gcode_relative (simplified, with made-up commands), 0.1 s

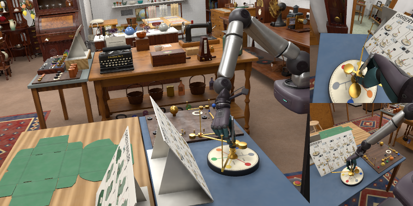R 463 295 96, -28 19 -94, 60 80 -1, 8, tips 16 30 125, 16 62 125, 7 45 63, -10 43 56, -22 42 51. Base. Camera 773 1422 736, -1 -93 -36, -99 5 -9

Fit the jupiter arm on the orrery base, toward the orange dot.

G91 G1 X0.0 Y0.0 Z0.8 A0.0 B0.0 C0.0 S12.5
M100 (thumb) 0.1 -3.2 0.0
M100 (index) -0.1 2.5 0.1
